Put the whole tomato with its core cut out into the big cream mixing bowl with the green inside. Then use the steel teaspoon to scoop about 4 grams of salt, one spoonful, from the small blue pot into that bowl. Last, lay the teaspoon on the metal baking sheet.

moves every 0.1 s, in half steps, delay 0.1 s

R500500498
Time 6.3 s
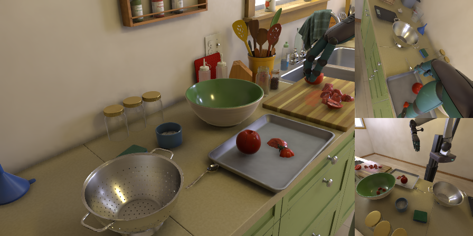C528 R588561403500600500400500506096t515488623i521606624m504606625r487607622l472604602e581474334

R498502502500502500500
R493508505500506502500
R483520515501514504500
R473536528501522506500
R460554544501532508500
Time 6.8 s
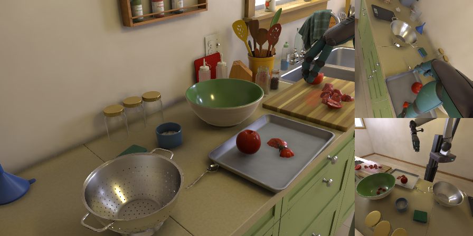C528 R586563405499600500400499510096t515488623i521606624m504606625r487607622l472604602e580474334

R449570556503538509500
R442580565504542509500
R437584568504544509500
R435586568506544511500
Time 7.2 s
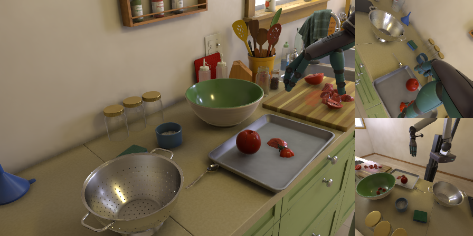C528 R578574414494600502405494531096t515488623i521606624m504606625r487607622l472604602e579477341

R435588569506544511500
R435588569508546510500
R435588569508546510500
R435586568509546508500
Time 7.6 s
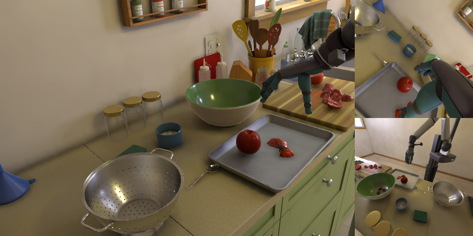C528 R567590428489599507418487555096t515488623i521606624m504606625r487607622l472604602e578482351

R437584566509544508500
R442576561509542508500
R450566552509538506500
R463550538508530503500
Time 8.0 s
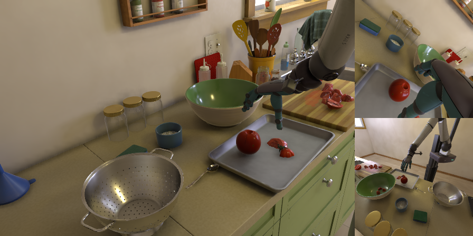C528 R556605440487598515436480575096t515488623i521606624m504606625r487607622l472604602e575490362

R476532522506522501500
R488516510504512501500
R495506503
hold
